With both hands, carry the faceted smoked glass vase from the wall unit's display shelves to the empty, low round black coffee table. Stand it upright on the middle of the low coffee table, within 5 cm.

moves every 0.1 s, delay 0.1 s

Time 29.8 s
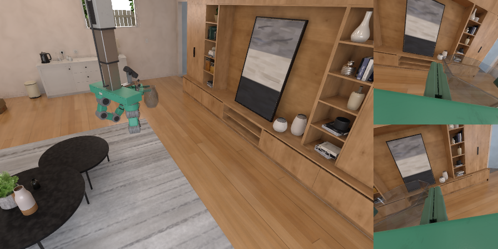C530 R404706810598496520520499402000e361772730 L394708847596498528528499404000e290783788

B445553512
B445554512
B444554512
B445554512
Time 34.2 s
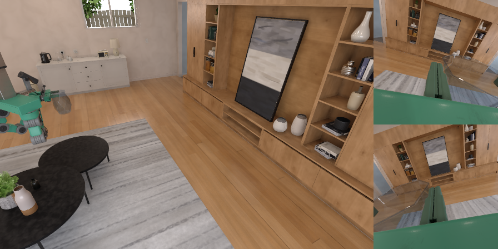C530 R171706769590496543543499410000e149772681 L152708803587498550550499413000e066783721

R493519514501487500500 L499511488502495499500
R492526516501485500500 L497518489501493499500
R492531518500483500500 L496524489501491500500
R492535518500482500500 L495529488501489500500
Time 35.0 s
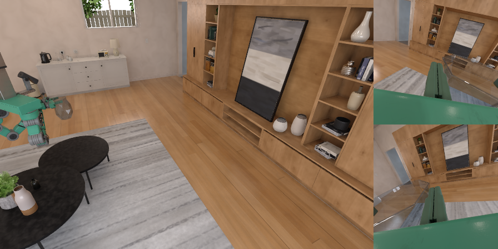C530 R171727775574497567567500426000e160781662 L144728802568497574574499432000e053791701

R486551516500482500500 L497547489501490500500
R486552516500482500500 L498549490500491500500
R487552515500483499500 L500549490500492501500
R486551513501485499500 L501549491500494501500
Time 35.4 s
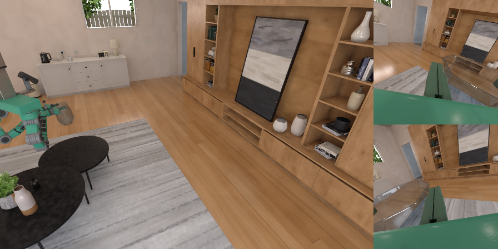C530 R171747779560497580580500440000e166785648 L139748800553497585585499447000e042793692

R486552512501486500500 L502550492501495500500
R485552511500487500500 L503551493501496500500
R486551509500489500500 L504550493500497500500
R486550507501491500500 L505550494500499500500
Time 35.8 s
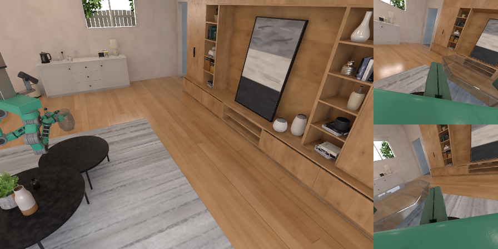C530 R170769782549497587587500451000e168787639 L135769799542497591591500458000e034795689

R486551507501492500500 L506551495500500500500
R486549507 L506552496500501500500
R486549506500494500500 L507551496
R486549506 L508551496501502500500
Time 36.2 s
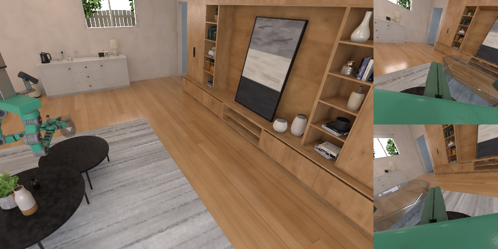C530 R168790783545497589589500455000e169790637 L133790798537497593593500463000e031796687

R487549506501495499500 L508550496
R487549506 L509550497
R487548506 L510549498
R487547506501496500500 L510549498501503500500
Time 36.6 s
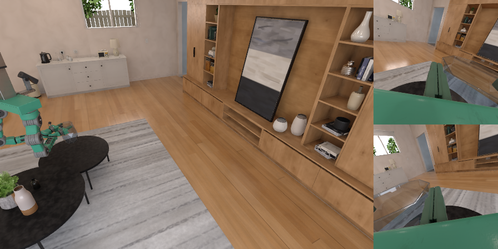C530 R168812783544496590590500456000e168794639 L132811798536496593593500464000e032798688

R488545506502496500500 L510547497
R488541506 L511543497
R488537506501496499500 L511538498501503500500
R488531507501496499500 L512533498
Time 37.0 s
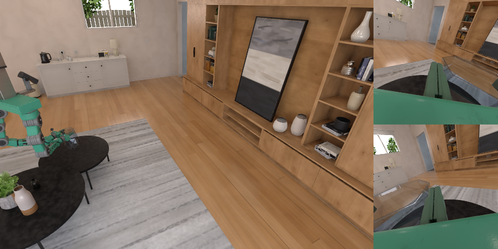C530 R167830783543495590590500457000e167798644 L132829798536495593593500464000e036800690

R488526508 L512528498
R488519508 L512521499501503500500
R488513508 L513515499
R488507508 L513508499
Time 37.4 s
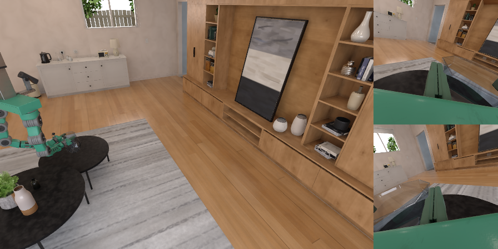C530 R167846783543495590590500457000e165800649 L132846798536495593593500464000e040802694

R488502508 L513503499
R488497509 L513498499
R488493509
hold
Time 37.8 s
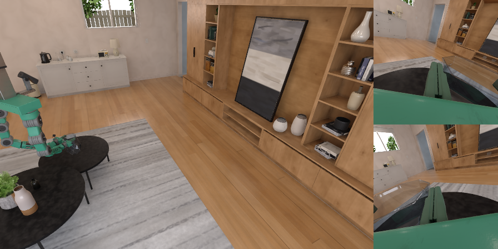C530 R167851783543495590590500457000e164801651 L132851798536495593593500464000e042802695

hold
hold
R488492509 L514492499
R488494509 L514495499
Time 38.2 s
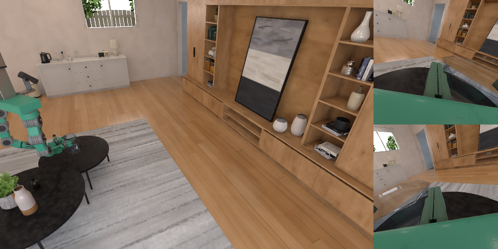C530 R167851783543496590590500457000e164801651 L132851798536496593593500464000e042802695

R488496509 L514497499
R488496509 L513498499
R488497509 L514498499
R488497509 L514498499
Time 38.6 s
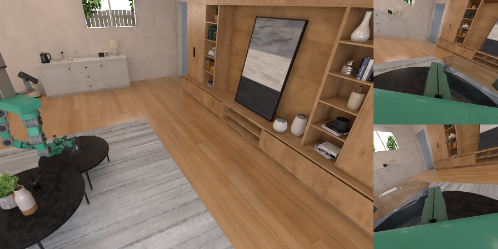C530 R167853783543496590590500457000e164801652 L132853797536495593593500464000e043802695

R488497509 L514498499
R487497509 L514498499
R501500500500500500500 L501500500500500500500
hold
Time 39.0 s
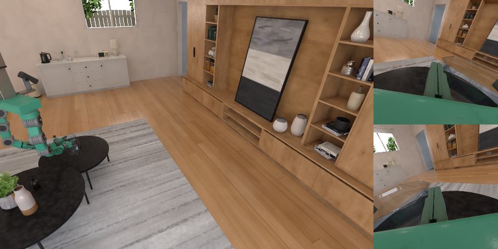C530 R167854783543495590590501456000e163801654 L131854798536495593593499464000e044802696

hold
hold
hold
R503500499 L499499500
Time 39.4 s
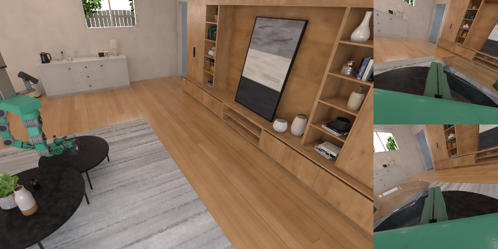C530 R167854783544495590590501456000e163801653 L131854798535495593593499465000e044803696

R507499497 L496499502
R511499495 L490499504
R513500494 L487501506
R509500496 L490500504
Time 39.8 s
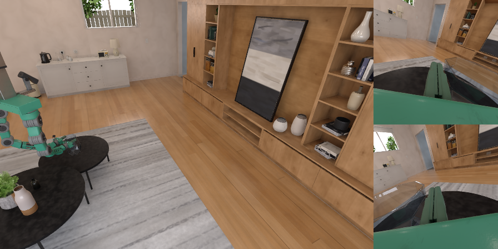C530 R169854782543495590590500457000e164801652 L130853799536495593593499464000e043802695

R504500498 L495500502
hold
hold
hold
hold
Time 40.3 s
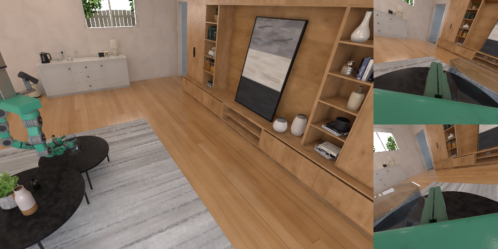C530 R172854781543495590590500457000e164801650 L127853800536495593593499464000e043802694

hold
L500500499
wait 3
R508495493500500500540 L489495501500500500540
R515489485500500500540 L479489501500500500540
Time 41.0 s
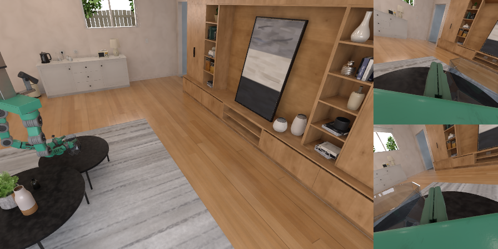C530 R171854781543495590590500457000e164801650 L127853799536495593593499464000e042802694

R519480477500500500540 L470480498500500500540
R518472473500500500540 L468471495500500500540
R515460473500500500540 L471460493500500500540
R510453476500500500540 L476452491500500500540
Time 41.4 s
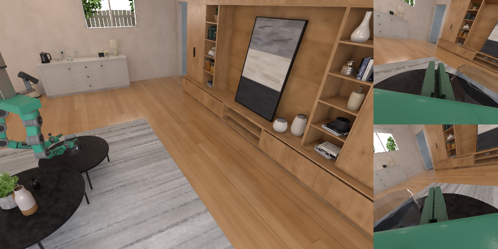C530 R178847774543496590590500457003e166799638 L117846799536496593593499464012e035799685

R505447481500500500540 L482447490501500500540
R502448484501500500540 L487448491501499500540
R500452488501501499540 L491452492501499500540
R499461492501501499540 L495460494500500500540
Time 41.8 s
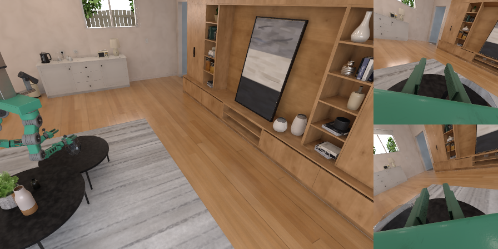C530 R181827765543496590590500457037e168791623 L109827795536496593593500464048e026792673

R499469495500500500540 L497469496500500499540
R499476497500500500540 L498477497500500499539
R500487498500500500540 L499488498
hold
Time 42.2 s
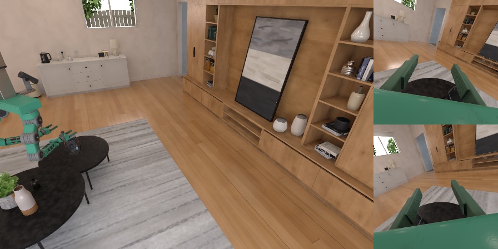C530 R180815763543496590590500457069e170787617 L107814793536496593593499464079e022788669

hold
hold
hold
hold
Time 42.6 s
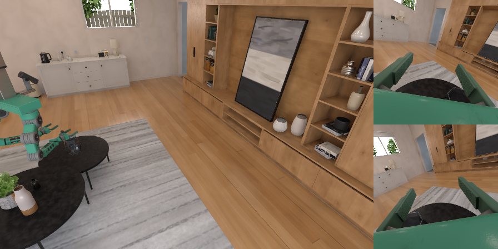C530 R180813762543496590590500457104e170787616 L107812793536496593593499464104e022787669

hold
hold
hold
hold
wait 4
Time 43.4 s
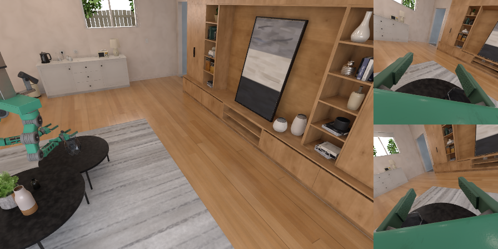C530 R180813762543496590590500457104e170787617 L107812793536496593593499464104e022788669

hold
hold
hold
hold
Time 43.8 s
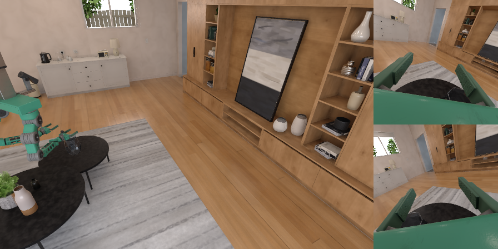C530 R180813762543496590590500457104e170787617 L107812793536496593593499464104e022788669

done
